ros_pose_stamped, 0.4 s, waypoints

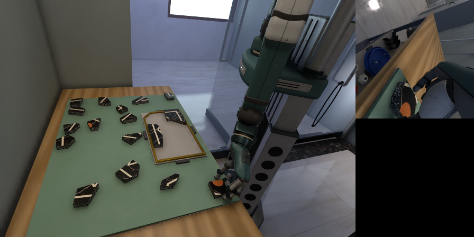R 160 474 36, 46 19 -87, -39 92 0, 35, tips 15 12 124, 15 81 125, 6 43 74. Base. Camera 261 866 515, 13 -82 -56, -97 -23 11
pose: {position: {x: 0.1600, y: 0.4744, z: 0.0359}, orientation: {x: -0.193, y: 0.947, z: 0.051, w: 0.252}}
gripper: {position: 0.0354}
thumb: {thumb_x: 0.0152, thumb_y: 0.0121, thumb_z: 0.1243}
index: {index_x: 0.0151, index_y: 0.0814, index_z: 0.1255}
middle: {middle_x: 0.0063, middle_y: 0.0434, middle_z: 0.0744}
base: {forward: 0.0000, left: 0.0000, turn_left: 0.000}

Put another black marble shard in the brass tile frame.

pose: {position: {x: 0.1600, y: 0.4745, z: 0.0341}, orientation: {x: -0.189, y: 0.949, z: 0.050, w: 0.248}}
gripper: {position: 0.0293}
thumb: {thumb_x: 0.0152, thumb_y: 0.0149, thumb_z: 0.1243}
index: {index_x: 0.0151, index_y: 0.0732, index_z: 0.1255}
middle: {middle_x: 0.0064, middle_y: 0.0435, middle_z: 0.0745}
